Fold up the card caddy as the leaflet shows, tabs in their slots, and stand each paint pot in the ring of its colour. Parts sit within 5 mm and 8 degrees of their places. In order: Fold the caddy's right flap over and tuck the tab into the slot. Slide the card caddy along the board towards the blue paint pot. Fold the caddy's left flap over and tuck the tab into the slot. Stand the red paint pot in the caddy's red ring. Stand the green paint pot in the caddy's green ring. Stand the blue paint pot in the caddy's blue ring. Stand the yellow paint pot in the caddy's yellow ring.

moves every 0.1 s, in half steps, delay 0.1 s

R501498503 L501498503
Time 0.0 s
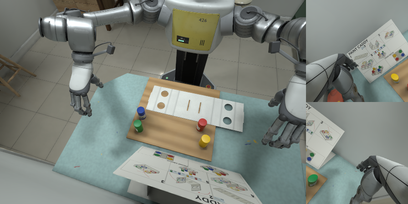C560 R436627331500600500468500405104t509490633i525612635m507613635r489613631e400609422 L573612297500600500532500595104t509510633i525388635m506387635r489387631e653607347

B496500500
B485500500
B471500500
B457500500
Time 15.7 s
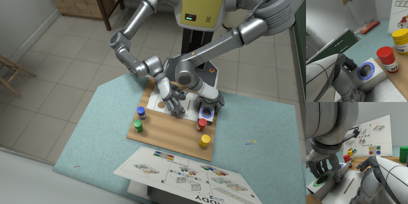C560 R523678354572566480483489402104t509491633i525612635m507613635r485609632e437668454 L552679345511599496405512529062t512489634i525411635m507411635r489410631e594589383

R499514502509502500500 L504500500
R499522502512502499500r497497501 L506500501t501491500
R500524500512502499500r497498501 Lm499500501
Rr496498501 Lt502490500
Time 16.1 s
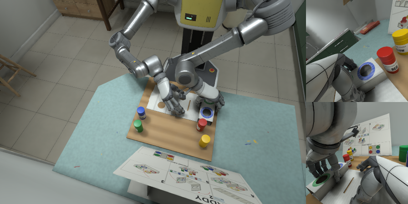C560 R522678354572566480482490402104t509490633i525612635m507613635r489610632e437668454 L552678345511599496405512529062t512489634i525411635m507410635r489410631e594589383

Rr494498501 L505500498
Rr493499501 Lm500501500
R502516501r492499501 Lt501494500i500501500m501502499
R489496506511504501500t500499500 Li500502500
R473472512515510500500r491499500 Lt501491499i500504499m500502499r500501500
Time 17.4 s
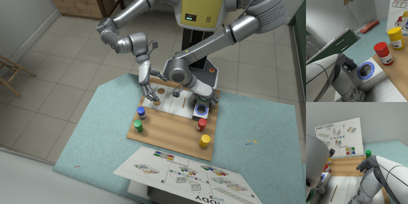C560 R497662363565573478454514412096t510496634i525607636m506609635r489608631e423649461 L546679349512599496405512529060t512487634i525412635m507411636r489410632e587588385

R428486527518522504500t500506501i500497501m500499500r500496500 L450498532500498500500t500492500e441498523
R430486527518522504500t500502500i500497500m500497500r500498500 L453500531t501491499e439496527
R430486527518522504500t500503500i500496500m500495500r500496500 L452500533t501490500i500505500e445504523
R431486526518522504500i500497499m500495500r500495500 L452500533500498500500t501490500e449506525
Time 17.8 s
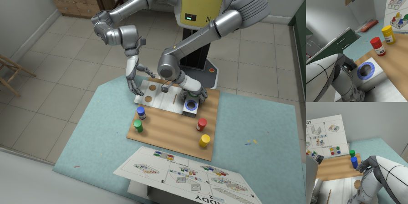C560 R480659368560577477440524424088t510500635i525603636m506606635r489603631e418642468 L535679355512599496405512527060t512488634i525411635m507411635r489410632e575586391

R429486525518524504500t500503500i500496500m500495500r500495500 L462498526t501490500e457506522
R428488527520524505500i500495500m500495500r500496500 L472498518t500492500i500505500e471508515
R431488526520522505500t500502499i500495500m500495500r500496500 L486498511t500497500i500502500m500501500r500501500e484510506
R432486524518522504500t501503500i500495500m500495500r500496500 L496496505t500500499i500499500m500499500r500499500e492506503
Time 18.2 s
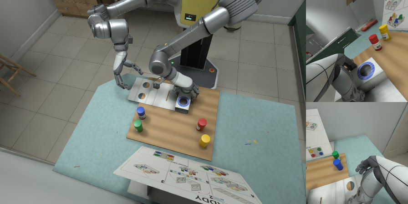C560 R464657374554581478427532439079t511503634i525598635m506599635r489597631e415635473 L526679361512599497404512526060t512487634i525411635m507410635r489409632e567586395

R431486526518522504500t501503500i500495500m500495500r500496500 L502492501t500501500
R428486527518524504500t501505500i500495500m500495500r500496500 L504486502i500499500m500499500r500499500
R428486527518524504500i500496500m500495500r500496500 L504472502498504504500t500501500i500499500m500499500r500499500
R431486526518522504500t501505500i500496500m500495500r500496500 L504458502497510507500t500501500i500498500m500498500r500498500
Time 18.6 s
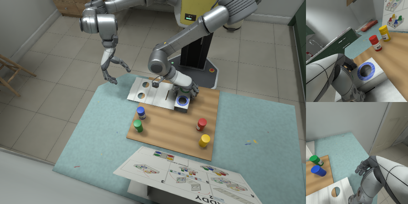C560 R449655379549585480418537457069t511506634i525591635m506592635r489592631e413629477 L525677361512599497404512527064t512490634i525410636m507409635r489409632e567586396

R431486526518522504500t501505500i500496500m500495500r500496500 L505436502495520511500t499504500i500495500m500495500r500495500
R429486525518524504500t501505500i500496500m500496500r500495500 L505424502496526514500t500501500i500498500m500498500r500498500
R429486525518524504500t501505500i500496500m500496500r500495500e501488498 L505434502494530517500t499503500i500496500m500496500r500496500
R431488526518524504500t501505500i500496500m500496500r500496500 L505456502493534516500i500498500m500498500r500498500
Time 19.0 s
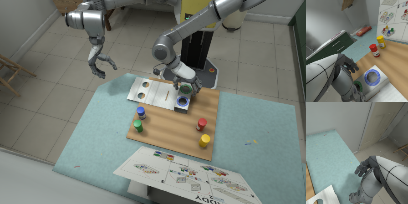C560 R431652385544588484411540479056t512513634i525586635m506586635r489586631e412624479 L525663361502600492409505541070t512492634i525406636m507406635r489405632e575575397

R430488523518522504500t501504500i500496500m500496500r500496500 L506476501493534516500t499505500i500495500m500495500r500495500
R430488523518522504500t501504500i500496500m500496500r500496500e503460499 L506486501493534519500t500502500i500498500m500499500r500499500e554474496
R429488525518522504500t501504500i500496500m500496500r500496500e503448499 L506490501493534519500t499504500i500496500m500496500r500496500e556480493
R433484526517524506500t501504500i500496500m500496500r500496500e504456495 L508492502492534518500m500498500r500498500e558490489
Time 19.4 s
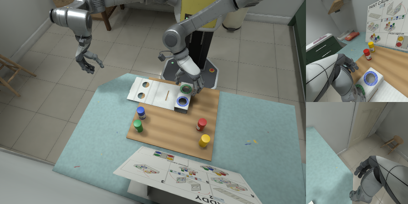C560 R416650390540591489409540500046t513519634i524580635m506581635r489581631e412619479 L525659361487598488422497562077t511496634i525402636m507402635r489401632e587566397

R441486523515520505500t501504500i500497500m500497500e507468490 L506496501492532518500t499504500i500496500m500496500r500496500e559498485
R455492517512516503500t501504500i500498500m500498500r500498500e507474490 L506498501493532519500r500498500
R471494511507510503500t500499500e505484489 L506498501493534519500t500503500i500497500m500497500r500497500
R484494506505506502500t500504500i500497500m500498500e505492494 L506496501493534519500m500498500
